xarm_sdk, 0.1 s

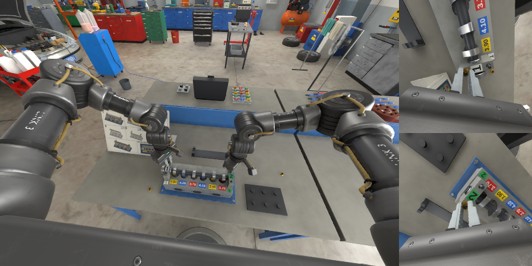R 434 -114 142, 0 0 -100, -76 65 0, 13. L 441 200 143, 0 0 -100, -86 51 0, 13. Base. Camera 128 8 740, 66 7 -75, 11 -99 0
right.set_servo_cartesian([434.4, -113.9, 142.0, 179.9, 0.2, -130.3])
right.set_gripper_position(97)
left.set_servo_cartesian([440.9, 199.9, 142.9, 180.0, 0.1, -120.5])
left.set_gripper_position(97)
base.move(0.0, 0.0, 0.0)

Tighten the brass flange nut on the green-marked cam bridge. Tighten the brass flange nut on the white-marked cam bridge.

right.set_servo_cartesian([434.7, -113.6, 142.8, 179.9, 0.2, -130.8])
right.set_gripper_position(200)
left.set_servo_cartesian([440.1, 199.8, 142.7, 180.0, 0.1, -120.4])
left.set_gripper_position(200)
base.move(-0.1, 0.0, 0.0)
